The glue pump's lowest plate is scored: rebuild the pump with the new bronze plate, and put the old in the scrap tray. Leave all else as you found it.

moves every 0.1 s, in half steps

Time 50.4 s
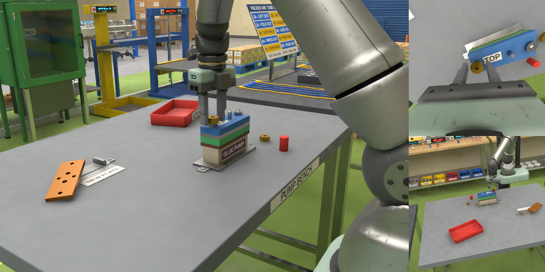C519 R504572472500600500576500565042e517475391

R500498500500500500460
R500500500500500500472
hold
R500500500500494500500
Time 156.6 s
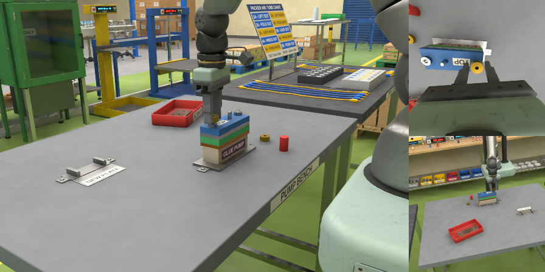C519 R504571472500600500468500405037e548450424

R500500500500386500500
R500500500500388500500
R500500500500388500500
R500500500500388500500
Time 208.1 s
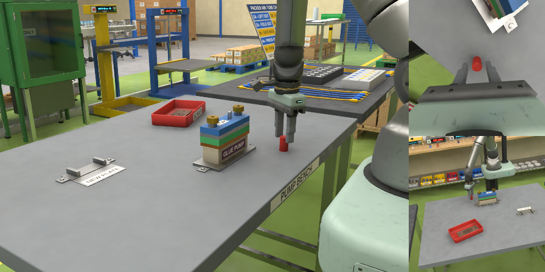C519 R552593496500600500462500593042e547461441

R500534500500502500500
R500520500
hold
R500500500
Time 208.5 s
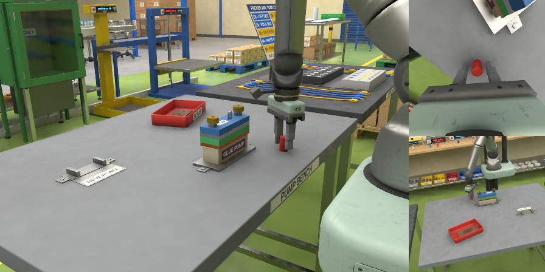C519 R552597496500600500463500593042e547464444

hold
R500500500500500500460
R500500500500500500460
R500500500500500500460
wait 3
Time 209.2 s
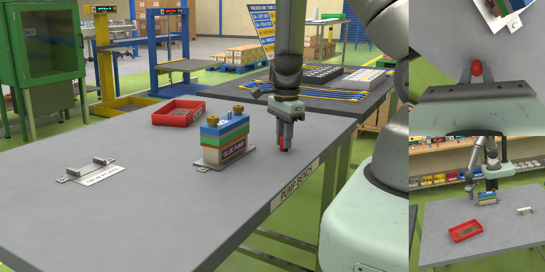C519 R552597496500600500463500593023e547464444

R500500500500500500477
hold
R500496500
R500482500500498500500
R496462499500496500500
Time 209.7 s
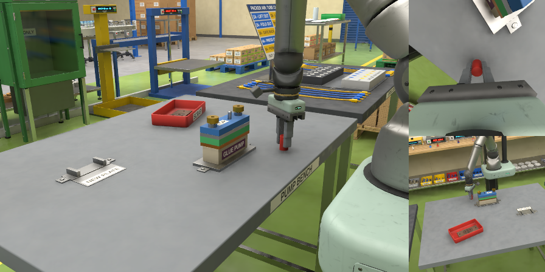C519 R552595496500600500463500593023e547463443

R482440496500494500500
R468424492499490498500
R454422490499488498500
R444428490500488500500
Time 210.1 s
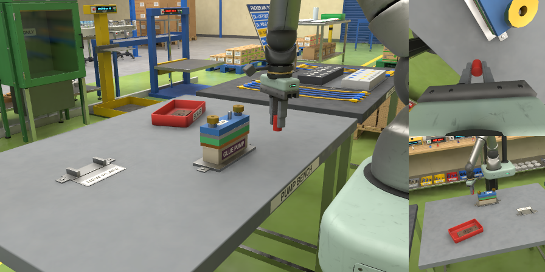C519 R546579495500600500456500590023e546455432

R436434486500488500500
R429438485500488500500
R423446485500488500500
R421456485498488501500
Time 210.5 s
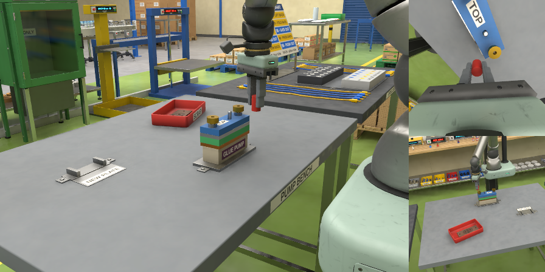C519 R530566492500600501448500585023e544451422

R423472486498490501500
R431488486500490500500
R454508490500492500500
R477520495500496500500
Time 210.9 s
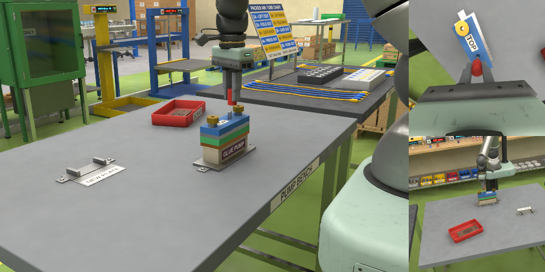C519 R516563489501600500442500581023e540452419

R492514501
hold
hold
hold
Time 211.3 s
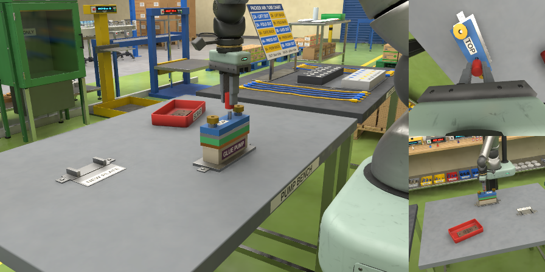C519 R515564489500600500441500581023e539452420

R500510500
R499520498
R500522500
R500520500
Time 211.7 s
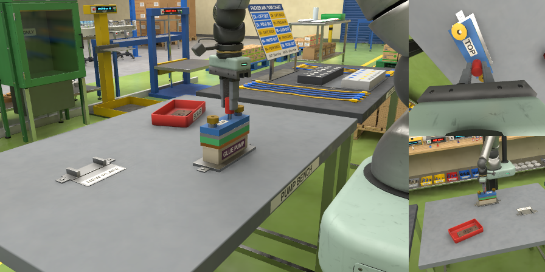C519 R515568489501600500441500581023e538454421

R500522500
R500528500
R498530501
R498532501
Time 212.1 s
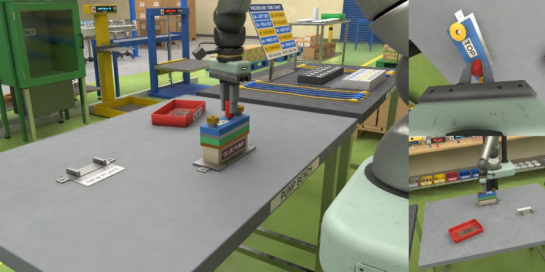C519 R515570489500600500441500581023e537455422

R498532501
hold
hold
R498516501
R498508501
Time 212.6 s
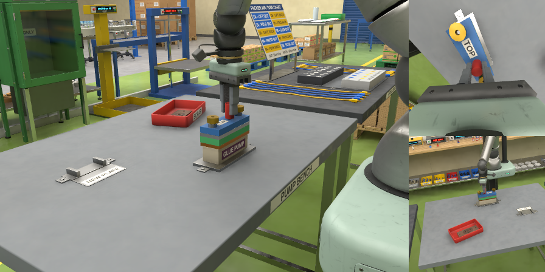C519 R515571489500600500441500581023e537455422

R498502501
R498496501
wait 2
R500500500
hold
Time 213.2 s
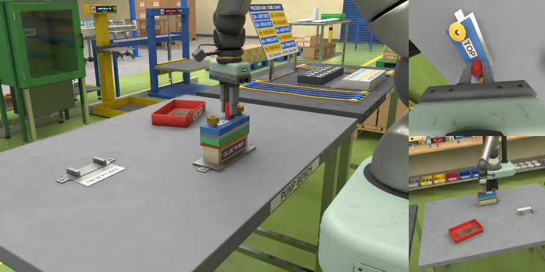C519 R515571489501600500441500581023e537455422

hold
hold
R500500500500500500519
hold
hold
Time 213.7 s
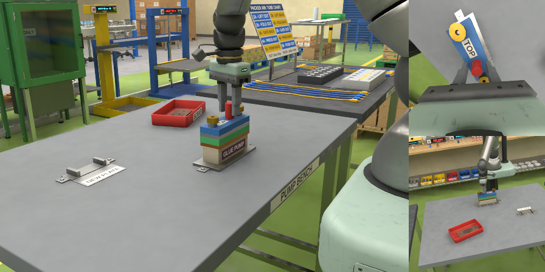C519 R515571489501600500441500581042e537455422

hold
R500492500
R500470500
R501448496
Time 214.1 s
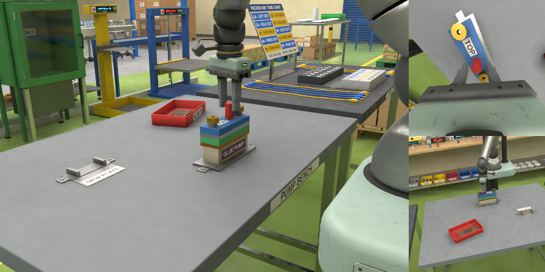C519 R515566489501600500441500581042e538454421

R508436487
R520434472500500500540
R535440450500500500540
R542452437500500500540
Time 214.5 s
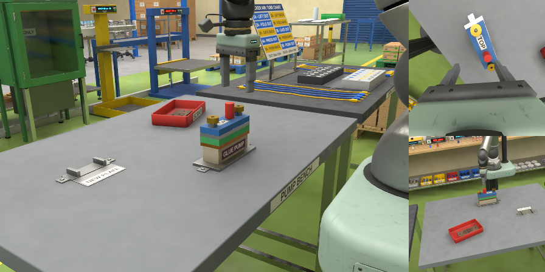C519 R520552480500600500441500581082e547445412

R535468448
R523484469
R508496487
hold
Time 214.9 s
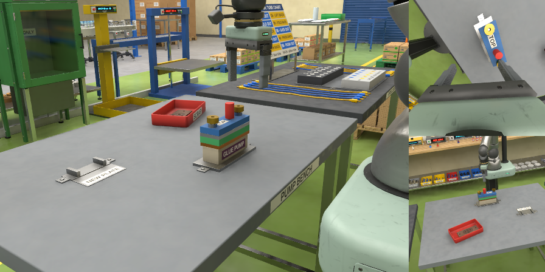C519 R524549474500600500441500581100e555440405

R500500500
hold
R500500500
hold
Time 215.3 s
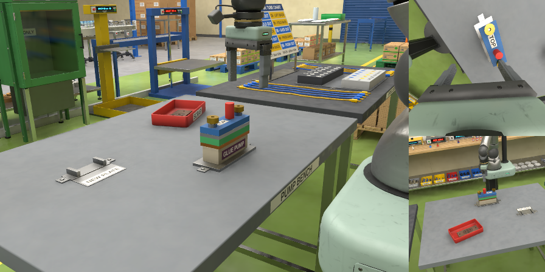C519 R524549474500600500441500581100e555440405

hold
hold
hold
hold
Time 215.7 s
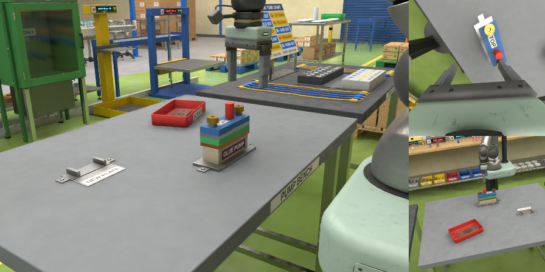C519 R524549474500600500441500581100e555440405

hold
hold
hold
hold
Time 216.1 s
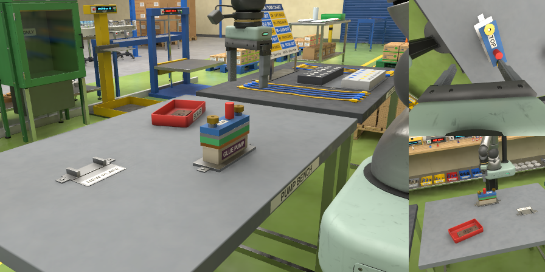C519 R524549474500600500441500581100e555440405

done
